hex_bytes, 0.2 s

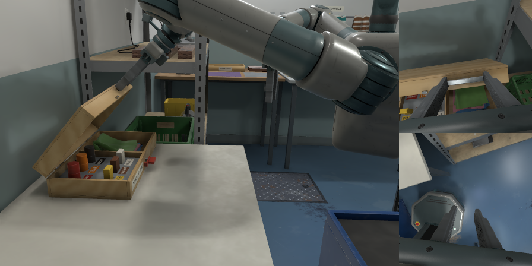R 276 268 1273, 0 100 0, 46 0 89, 40. L -235 184 1063, -70 71 3, 4 0 100, 80. Base. Camera 426, 0 31 95, 100 -1 0

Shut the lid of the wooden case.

800800800800800800AF37058027EB80386D805681800800800
